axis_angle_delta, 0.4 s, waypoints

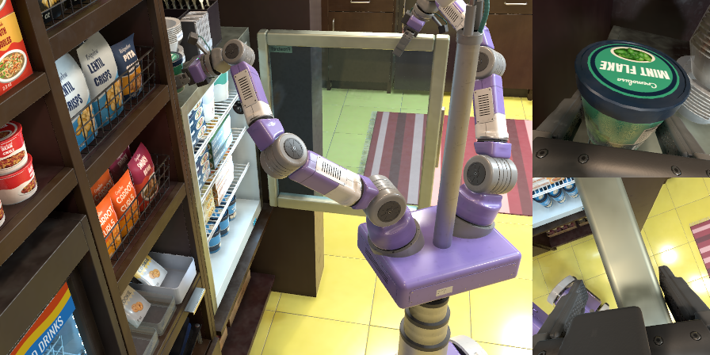R 543 -142 718, 35 31 -89, 75 -66 6, 94. L 384 665 809, 47 82 -34, 87 -50 0, 84. Camera -1139 789 1437, 81 -20 -55, -28 -96 -6

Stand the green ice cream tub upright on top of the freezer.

right position: 0.0 -0.1 0.0
left position: 0.6 1.2 -1.8; rotation: 0.00 0.00 -1.00 0.5; gripper: 8.0
